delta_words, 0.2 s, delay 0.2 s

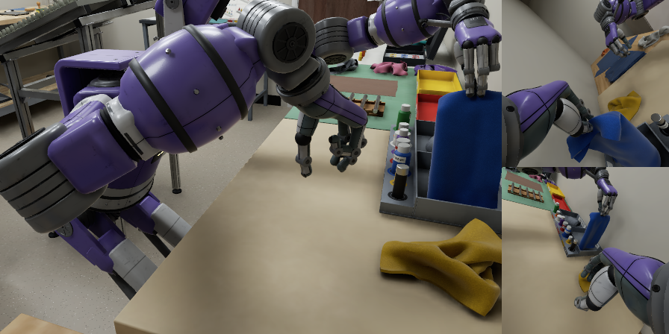R 106 261 535, -4 100 8, 90 0 44, 40, tips 15 19 125, 24 74 125, 6 74 125, -10 40 66. L 408 205 729, 12 92 -38, 28 34 90, 2, tips 13 -33 125, 23 -49 125, 6 -52 126, -10 -43 55. Base. Camera 455, 0 45 89, 100 0 0

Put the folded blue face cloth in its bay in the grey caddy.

R open 1t500500500i500500500m500501500r500500500 L right 7 down 18 away 15 tipaway 1 cw 1 close 2t505468487i496515493m499516490r500500500
